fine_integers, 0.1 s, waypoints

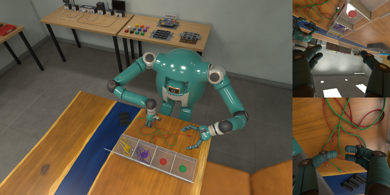R 334 -111 827, 0 1 -100, 97 -24 0, 16, tips 0 -17 130, 12 16 130, -12 16 130. L 475 168 1013, 32 -78 -53, 88 45 -14, 98, tips 0 58 146, 12 -57 147, -12 -57 147. Base. Camera 1058 188 2017, -60 -28 -75, -37 93 -4
33435,-11062,82743,-24651,-19401,-70,1596,0,-1695,12966,1152,1623,13026,-1151,1600,13021,47476,16794,101312,10917,19507,-7698,9751,0,5803,14563,1152,-5657,14693,-1151,-5659,14703,0,0,0

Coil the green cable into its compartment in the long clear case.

33202,-11069,81193,-24649,-19399,-76,1598,0,-1683,12918,1152,1595,13034,-1151,1612,13013,47468,16772,101299,10953,19513,-7680,9758,0,5843,14559,1151,-5696,14688,-1151,-5699,14697,8,24,-1
